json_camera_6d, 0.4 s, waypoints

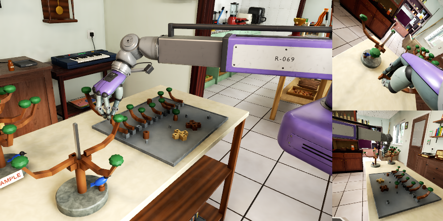R -179 12 790, -8 92 38, -60 26 -76, 7, tips 14 37 122, 24 58 122, 6 59 122, -8 29 64, -17 31 57. Base. Camera 531, 5 -91 -42
{"arm": {"position": [-0.179, 0.012, 0.790], "rotation": [0.797, 0.293, -0.529, -0.599, 0.259, -0.758], "gripper": 0.007, "thumb": [0.014, 0.037, 0.122], "index": [0.024, 0.058, 0.122], "middle": [0.006, 0.059, 0.122], "ring": [-0.008, 0.029, 0.064], "little": [-0.017, 0.031, 0.057]}, "base": [0.000, 0.000, 0.000]}

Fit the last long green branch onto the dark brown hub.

{"arm": {"position": [-0.229, 0.051, 0.691], "rotation": [0.802, 0.281, -0.527, -0.591, 0.249, -0.767], "gripper": 0.000, "thumb": [0.017, 0.053, 0.115], "index": [0.023, 0.051, 0.120], "middle": [0.005, 0.050, 0.118], "ring": [-0.008, 0.029, 0.063], "little": [-0.016, 0.031, 0.058]}, "base": [0.000, 0.000, 0.000]}
